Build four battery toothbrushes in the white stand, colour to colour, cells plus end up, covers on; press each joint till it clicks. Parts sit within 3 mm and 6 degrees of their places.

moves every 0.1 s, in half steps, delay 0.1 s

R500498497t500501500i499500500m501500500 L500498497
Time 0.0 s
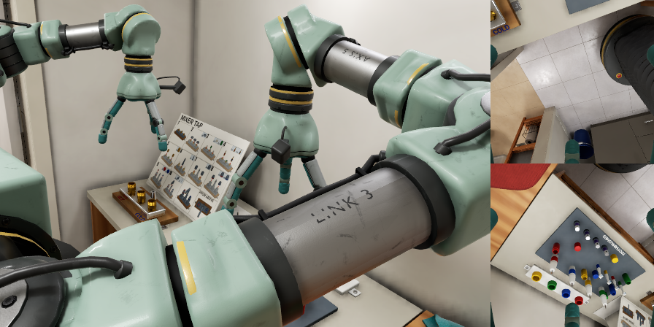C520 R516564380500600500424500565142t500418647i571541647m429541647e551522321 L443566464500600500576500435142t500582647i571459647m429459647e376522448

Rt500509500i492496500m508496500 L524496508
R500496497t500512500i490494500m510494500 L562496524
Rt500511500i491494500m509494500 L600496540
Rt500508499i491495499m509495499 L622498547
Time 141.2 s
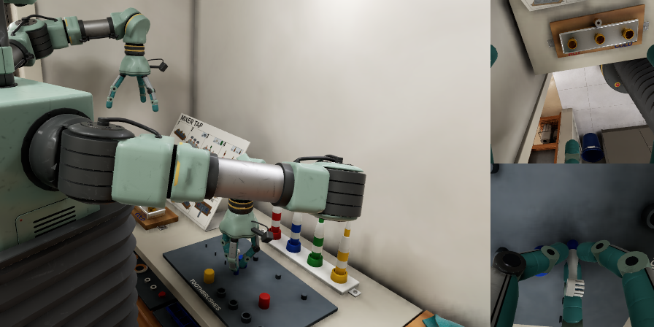C520 R503639452500600500403500474009t500488646i511506645m490506646e539563394 L416565553500600500585500448142t500582647i571459647m429459647e356519518

R498494499t500509496i489493494m511493494
R498472499t500510495i487493493m513492492
R502444501
R521414516
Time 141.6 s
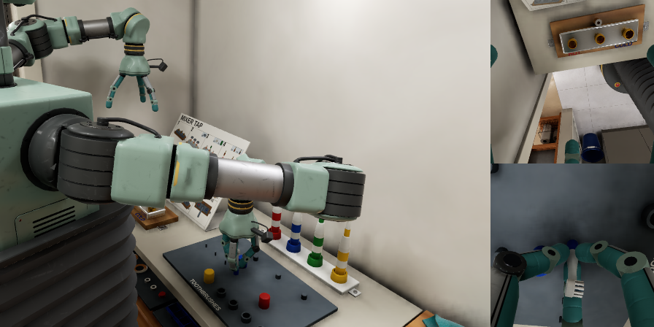C520 R503637452500600500403500474007t500489646i510506646m490505646e540561394 L416565553500600500585500448142t500582647i571459647m429459647e356519518

R545398534
R564394551500498500500
R576396562
R583400570e492436534
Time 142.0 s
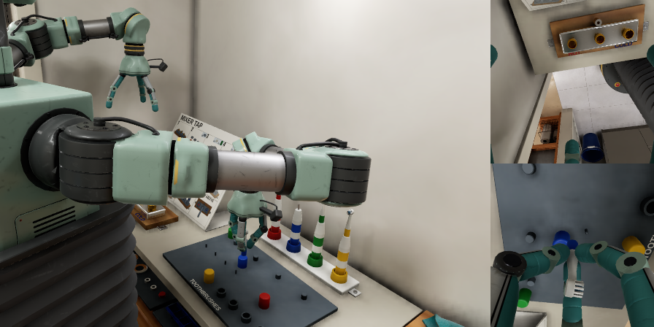C520 R512621458500600500404500473007t500489646i510506646m490505646e540552394 L416565553500600500585500448142t500582647i571459647m429459647e356519518

R587402573e488434539
R591406576e484440548
R593412575
R597420578
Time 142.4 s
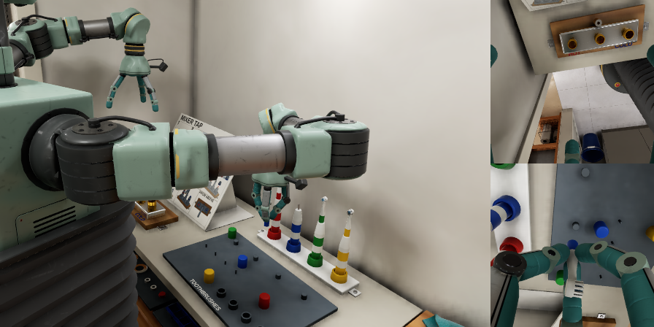C520 R526607470499600500404499473007t500489646i510506646m490505646e538542400 L416565553500600500585500448142t500582647i571459647m429459647e356519518

R597434578501498498500
R582464567
R563494552
R540508530
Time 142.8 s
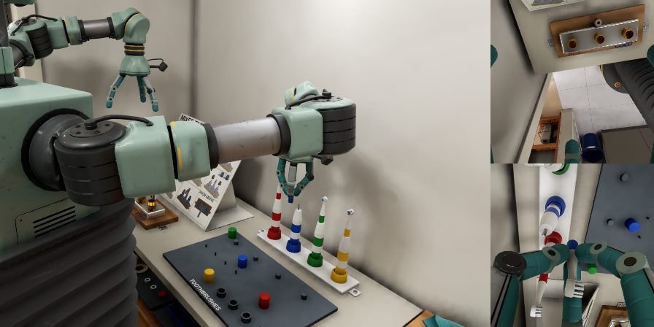C520 R539600481499600500404499472007t500489646i510506646m490505646e534538410 L416565553500600500585500448142t500582647i571459647m429459647e356519518

hold
hold
hold
hold
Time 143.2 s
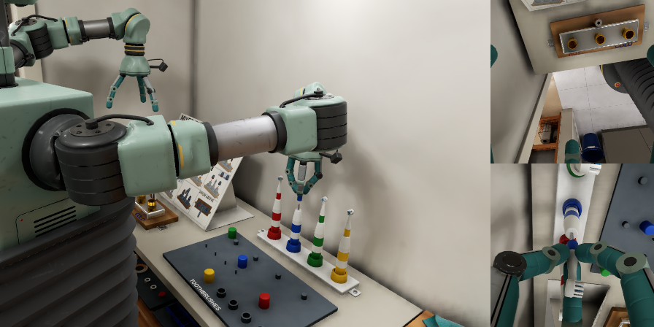C520 R543601483500600500404500472007t500489646i510506646m490505646e533539413 L416565553500600500585500448142t500582647i571459647m429459647e356519518

hold
R498502499500492500500
R500504500500486500500
R498510499
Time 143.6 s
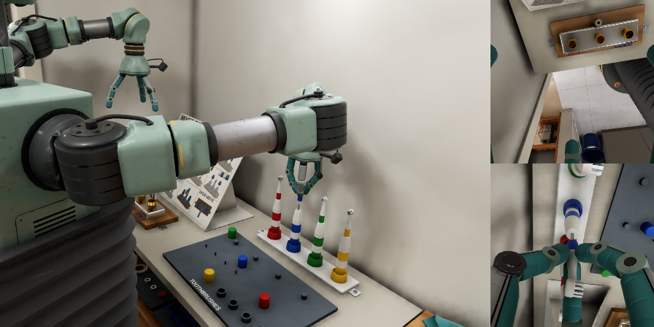C520 R543602484500600500405500469007t500489646i510506646m490505646e533539413 L416565553500600500585500448142t500582647i571459647m429459647e356519518

R500514497
R498518496
R500518497i489492493m513494492
R498512499
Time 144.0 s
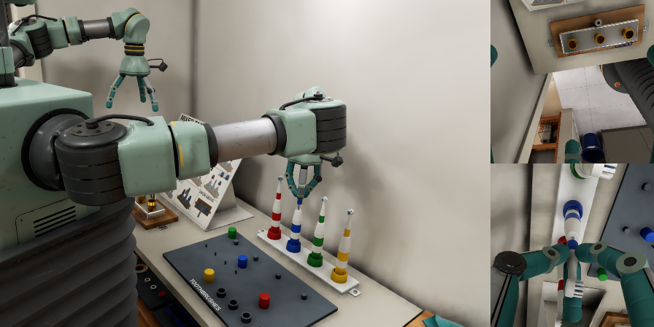C520 R543604483500600500406500466007t500489646i510506646m490505646e534540413 L416565553500600500585500448142t500582647i571459647m429459647e356519518

R498506499
Rt500506497i492495496m508496496
hold
hold
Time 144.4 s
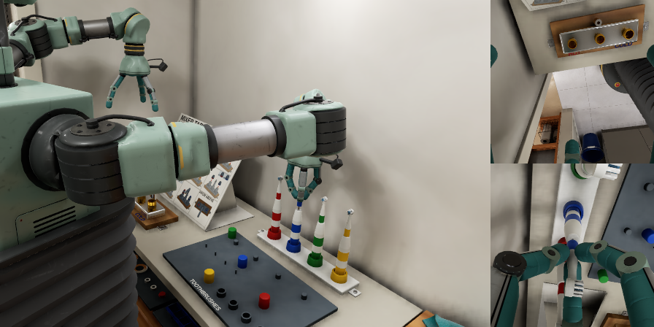C520 R543605484500600500406500466007t500488646i511506646m491506646e534541413 L416565553500600500585500448142t500582647i571459647m429459647e356519518

R498518496t500513493i484491489m516491489
R500534497t500522486i473484478m527485478
R500542497t500529480i466481469m534481469
R500540497t500529479i465480467m534480467
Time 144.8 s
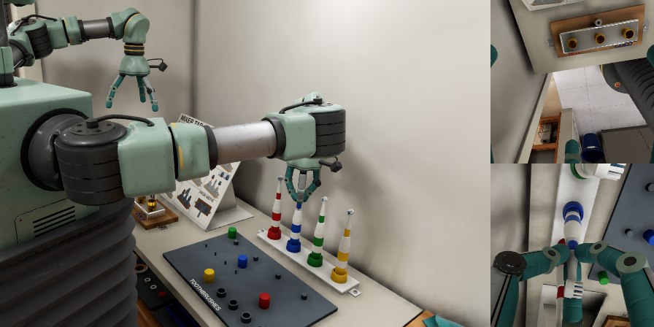C520 R543608484500600501406500466005t500490645i510505645m491506645e534543413 L416565553500600500585500448142t500582647i571459647m429459647e356519518

R498538496500498500500t500531477i464479464m536479464
R500534497i463479463m537478462
R501534496t500532475i462478461m538478460
R502532494i462478460m538477459
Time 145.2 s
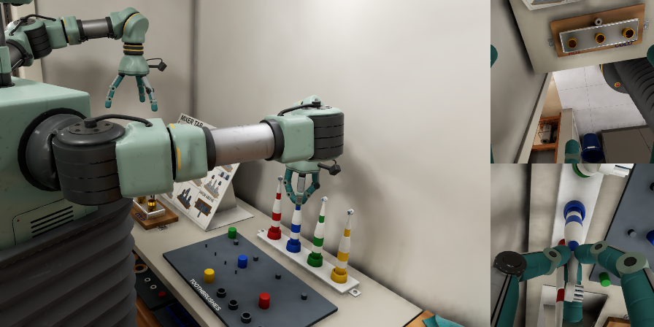C520 R543609484500600502406501466005t500490644i509506644m491506645e534544413 L415565553500600500585500448142t500582647i571459647m429459647e356519518

R502518494t500533474i461477459m539477458
R503504492
R502494494
R502486494
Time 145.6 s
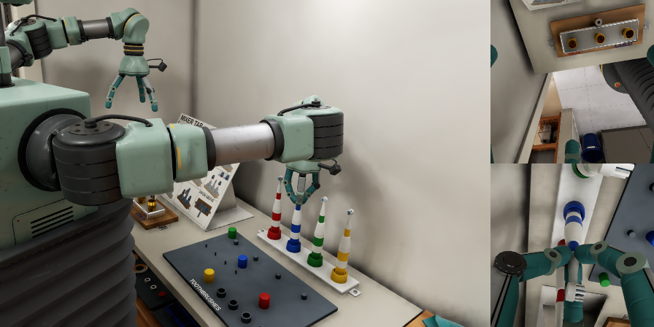C520 R543609484500600501406500466004t500491644i510505644m492506645e534543413 L416566554500600500585500448142t500582647i571459647m429459647e356519518

R499484494
R498482493
R496484495t500531477i462478461m537477461
Rt500526482i466481470m533480470
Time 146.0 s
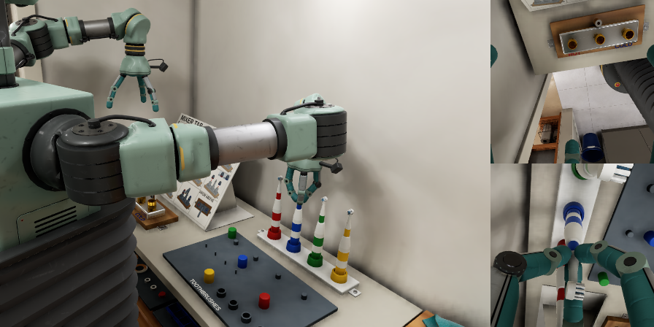C520 R543607483500600501406500466005t500490644i510505645m492506645e534542412 L416565553500600500585500448142t500582647i571459647m429459647e356519518

Rt500524484i469483474m530482474
hold
Rt500524484m530482474
hold
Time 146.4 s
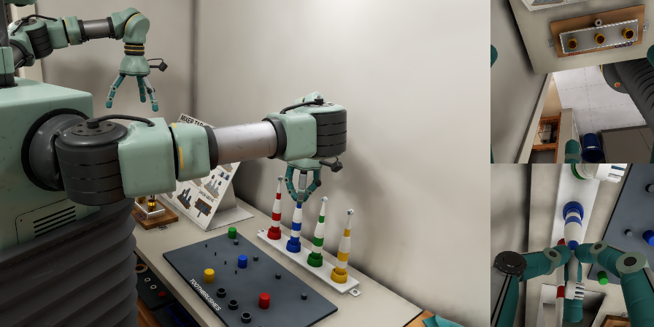C520 R543607484500600501406500466005t500490645i510505645m491506645e534542413 L416565553500600500585500448142t500582647i571459647m429459647e356519518

Rt500524485i470483475m529483475
hold
hold
R497496498
Rt500523485i471484476m528483476
hold
Rt500522486i471484477m528484478
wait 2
R500504497500504500500t500512493i484491490m515491490
R500510497503508500500t500499500i499500500m500499500
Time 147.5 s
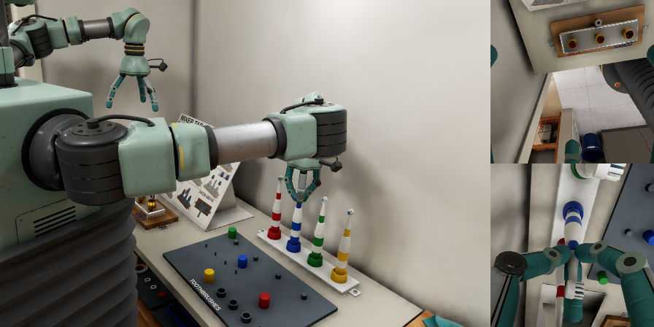C520 R543607483500600501406500466006t500490645i510506645m491506645e534542412 L416565553500600500585500448142t500582647i571459647m429459647e356519518

Rt500498500i501501500m499500500
Rt500498500i502501500m498501500
Rt500497499i503501499m498502499
R497494498t500492500i507504500m493505500
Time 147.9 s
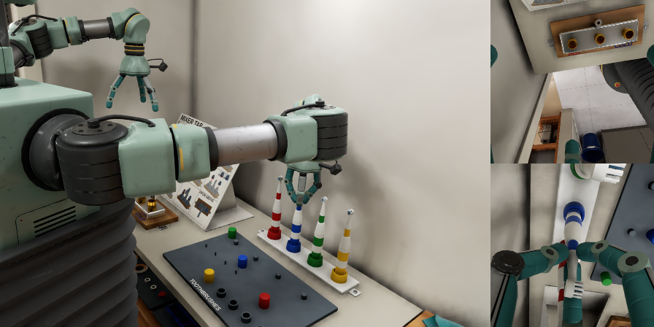C520 R543608483500600502405501469011t500487646i512507646m489507646e534543412 L416565553500600500585500448142t500582647i571459647m429459647e356519518

R497474498t500487501i511507501m488507501
R497446498
R497414498t500493501
R492394494500504500500
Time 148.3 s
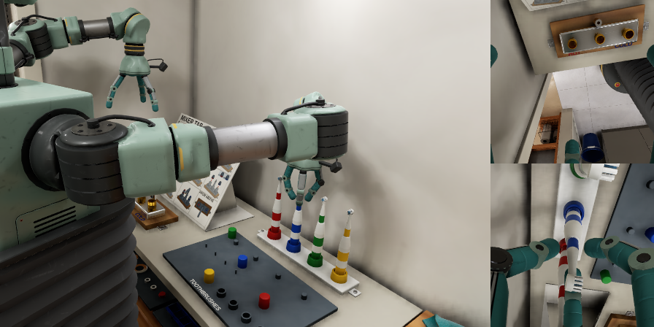C520 R543602483500600502405501469036t500474646i522513647m478514647e534540412 L416565553500600500585500448142t500582647i571459647m429459647e356519518

R471402478500512500500
R448430463500522500500t500499500m499500500
R429482451499530502500
R421530445499536502500
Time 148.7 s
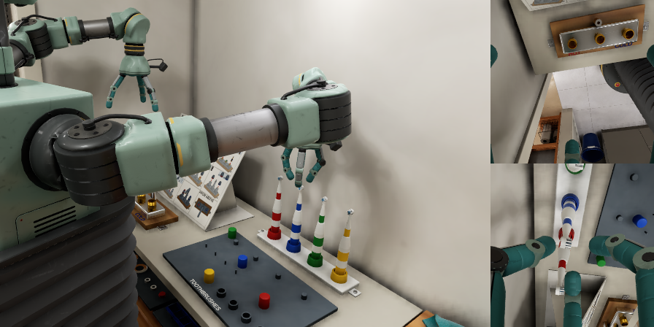C520 R538590481500600502403501476038t500473647i523514647m477514647e535533407 L416565553500600500585500448142t500582647i571459647m429459647e356519518

R421568445499540502500
R422586447499544502500
R426596449499546502500
R429598451499546502500
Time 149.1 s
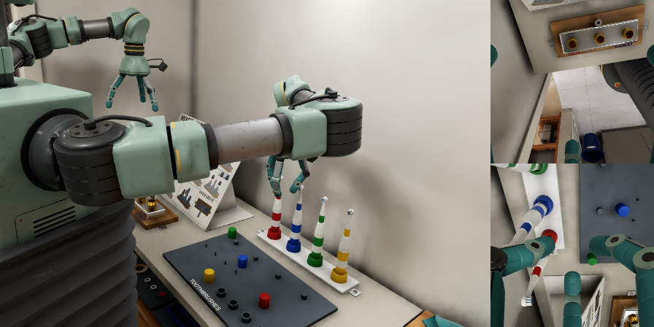C520 R526600473500600501400500497039t500473647i523514647m476514647e538541401 L416565553500600500585500448142t500582647i571459647m429459647e356519518

R430602453499546502500
R434602455499544502500
R435606456499542502500
R440604460499538502500
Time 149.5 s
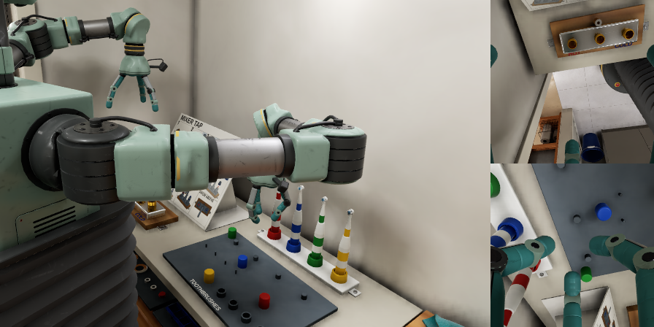C520 R515619465500600500403500524039t500473647i523514647m476514647e539552399 L416565553500600500585500448142t500582647i571459647m429459647e356519518

R448594466500532500500
R459576474500524500500
R473550482
hold
